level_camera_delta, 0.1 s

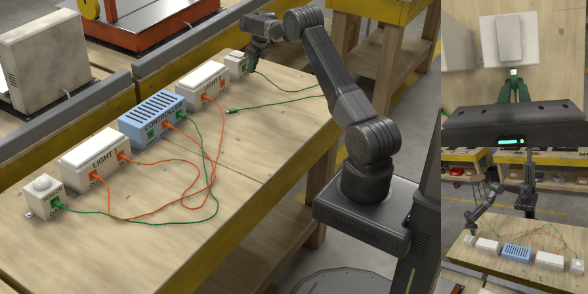R 101 1067 1926, -21 97 15, 59 0 81, 14. Base. Camera 1987, -1 61 80, 100 2 0

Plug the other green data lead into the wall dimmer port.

R492500505500500500486
